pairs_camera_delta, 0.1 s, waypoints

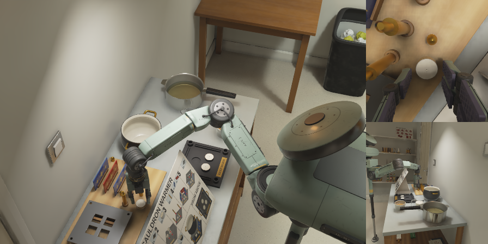R -170 303 1716, 1 69 72, 98 -16 14, 47. Base. Camera 1506, -1 -69 -72

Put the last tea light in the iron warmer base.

position x=+1 y=+0 z=+1 rotation rx=-0.1 ry=+0.0 rz=+0.0 | base forward=+1 left=+1 turn_left=+0.0
